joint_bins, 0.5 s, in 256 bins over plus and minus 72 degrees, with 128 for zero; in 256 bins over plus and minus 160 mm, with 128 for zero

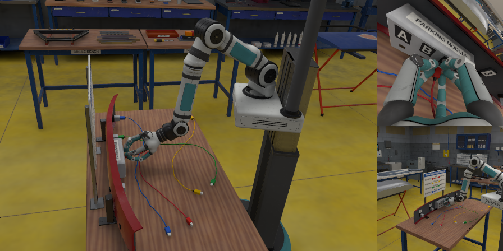R joints -33 51 119 17 -53 105, 612 290 85, 84 27 -47, 15 -95 -28, 20, tips 0 -19 144, 15 -5 142, 9 13 142, -7 18 143, -17 -10 143. Torso joints 786. Base. Camera 311 1441 910, 4 -87 -50, -99 -8 7

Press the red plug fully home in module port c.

127 134 132 125 103 131 68 128 129 128 128 128 128 127 127 128 127 129 129 127 129 128 128 128 128 128
